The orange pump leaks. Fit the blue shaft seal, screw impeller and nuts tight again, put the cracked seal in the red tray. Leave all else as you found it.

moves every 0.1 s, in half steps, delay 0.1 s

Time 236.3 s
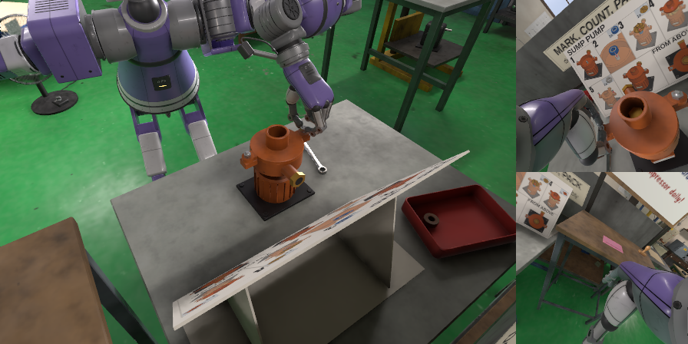C545 R357585342500600500536500407096t515488623i521606624m504606625r487607622e312584409 L522604381500600501443500582002t518466606i518443608m506456570r490460562e549564464

L499502498499604503500
L499502498499602503500m500500497r500499497
L500502500499602503500
L500502500498588501500m500500497r500499498e499502477
L500502500498550501500
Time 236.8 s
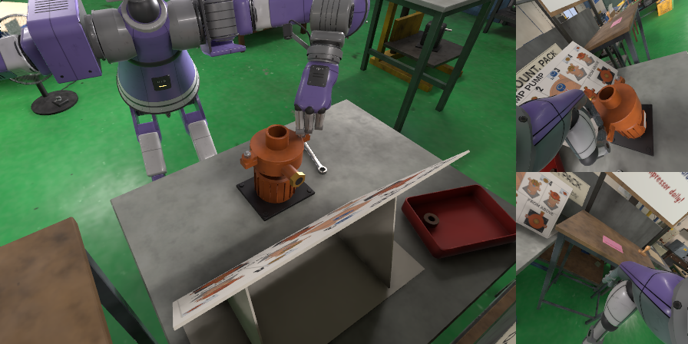C545 R357585342500600500536500407096t515488623i521606624m504606625r487607622e312584409 L521603381501600500539499592002t517466606i518443609m506456566r490459558e551571472

hold
Lm500499499r500499499
hold
L500500500501494502500t501496498i501505498
L500500500501476502500t500499500i500501500m500501500r500501500
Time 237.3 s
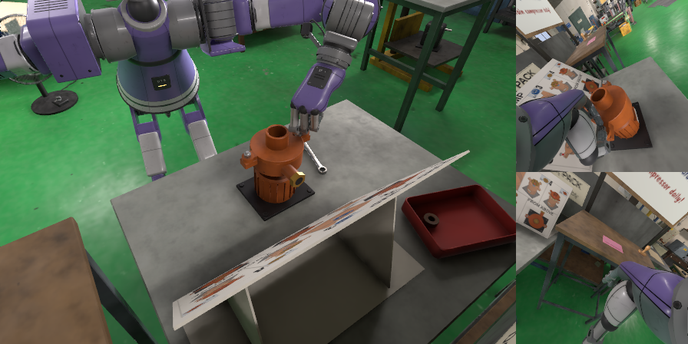C545 R357585342500600500536500407096t515488623i521606624m504606625r487607622e312584409 L521604381500600499558500581002t517466606i518443609m506455563r490458556e551571470

L501498502500454500500t500501500i500499500m500501501r500501501
L502498503502428499500t500502500i500498500
L502500503500408500500t500503500i500498499
L501500502500398500500t500503500i500498499
L501500502500394500500t500503500i499496499
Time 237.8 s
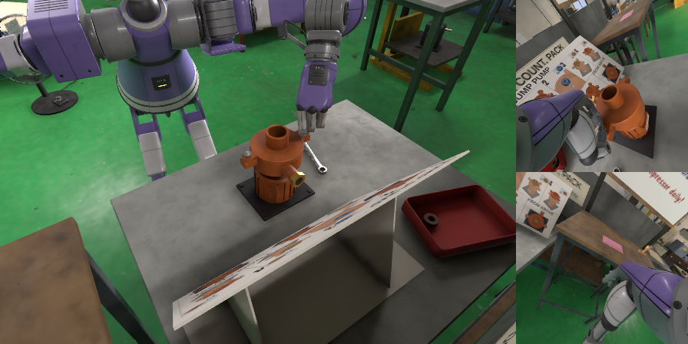C545 R357585342500600500536500407096t515488623i521606624m504606625r487607622e312584409 L522603381500600501510499599005t517468606i518440609m506456564r490459557e551570473

L500500500499390498500t500501500
L498498501499388498500t500499500i500501500m500500506r500501505
L498498501500382500500t500495500i500505500m500500510r500501509e474462404
L498500501500384500500t500495500i501505500
L497500502502382499500t500495500i501505500r500500505e456464399
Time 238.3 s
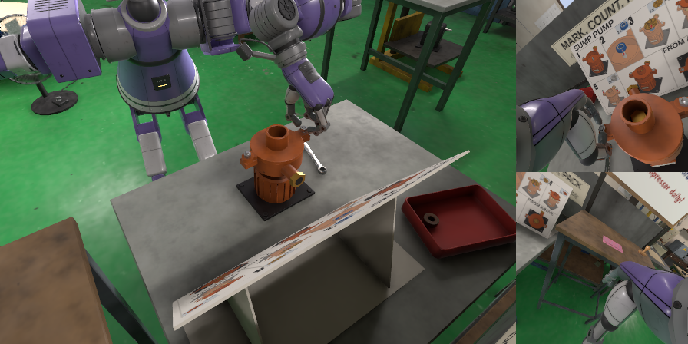C545 R357585342500600500536500407096t515488623i521606624m504606625r487607622e312584409 L522603382499600500420499560006t517469606i518439608m506457569r490460561e548563457

L496504501503386498500t501502500i501505500e446444413
L497502499503434498500t501501499i500501499e461452454
L500500500502496499500t501499498i500502498m500500499r500500499
L500502500501556502500t500496498i500504497m500500497r500500497e520502540
L502500499501594502500t500497499i500503498
